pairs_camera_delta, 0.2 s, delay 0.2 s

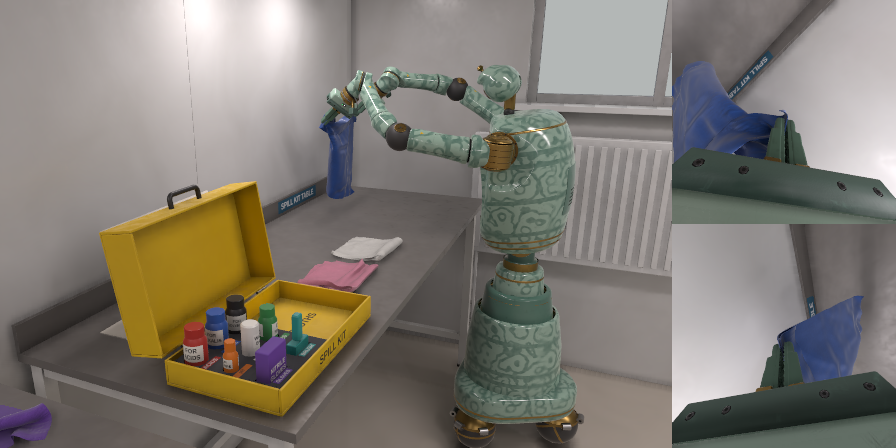R 83 -464 2427, -65 56 51, 62 78 -8, 3. L -41 -388 2184, -65 56 50, -76 -47 -45, 2. Base. Camera 667, -1 -96 -30

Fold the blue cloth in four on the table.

R: position x=+0 y=+0 z=+0 rotation rx=+0.1 ry=+0.0 rz=+0.1 grip=-3 | L: position x=-1 y=+1 z=-3 rotation rx=+7.8 ry=-7.0 rz=-6.5 grip=-2 | base forward=+0 left=+0 turn_left=+0.0
